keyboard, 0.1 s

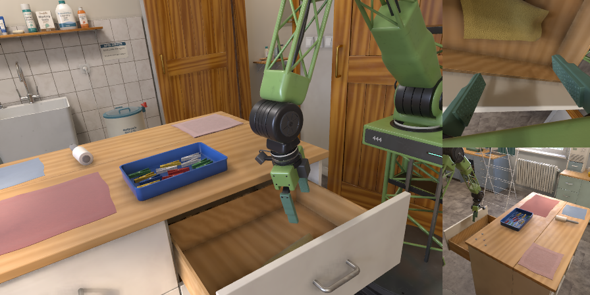R 156 428 644, 24 97 11, 47 -21 86, 102. Base. Camera 1284, -4 37 93, 99 10 0

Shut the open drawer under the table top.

> a3 r5 s10 e4
